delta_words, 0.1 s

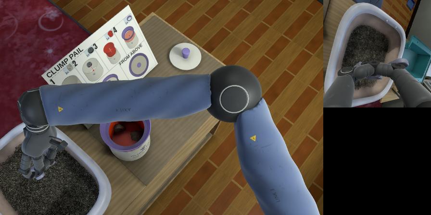R -364 937 203, -15 89 -43, -38 -45 -81, 0, tips 0 -3 165, 15 -27 117, -15 32 178. Base. Camera 1173, 0 92 40, 100 0 0

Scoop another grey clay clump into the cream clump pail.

R left 4 down 4 away 8 tipnear 4 cw 1 tipright 4t500506497i500500499m500483495 B500500500
